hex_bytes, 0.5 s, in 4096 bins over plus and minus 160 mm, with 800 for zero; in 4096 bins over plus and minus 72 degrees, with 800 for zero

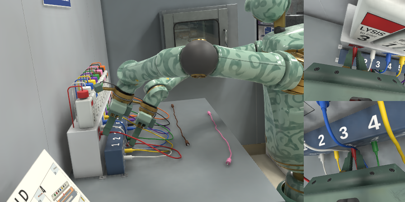R -115 457 1181, -50 85 -17, -5 17 98, 12. L -184 361 1057, -50 86 6, -3 -9 100, 12. Base. Camera 504, -2 25 97, 100 9 0

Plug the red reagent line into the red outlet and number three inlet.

89080485580A8267FCFF38937FC85B7FF82580CFF77F87FC801
